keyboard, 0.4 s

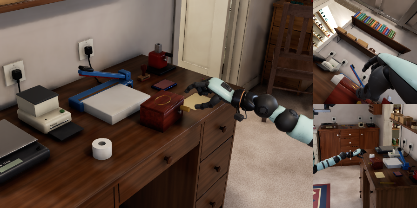R 145 583 1126, -73 57 37, -51 -82 26, 31, tips 15 15 125, 23 78 125, 5 44 74, -11 40 66, -27 37 60. Base. Camera 1486, 1 48 88, 100 -3 0

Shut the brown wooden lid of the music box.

> d1 r1 s1
